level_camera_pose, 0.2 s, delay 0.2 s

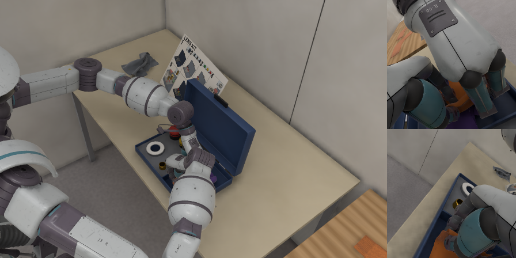R -45 1213 895, 2 100 2, -61 -1 79, 0, tips 22 48 152, 30 68 154, 6 69 154. L 15 1214 942, -2 100 -3, -61 1 80, 0, tips 23 -48 152, 30 -68 154, 6 -66 153. Base. Camera 1263, 1 72 70, 100 -2 0
R489803474502600502439499579000t500500500i500500500m500500500 L504803485498600497439501580000t500500500i500500500m500500500 B500500500

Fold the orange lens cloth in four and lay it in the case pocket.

R488805474t501513495i499491496m500496497 L504805486t500487495i499510496m500501499
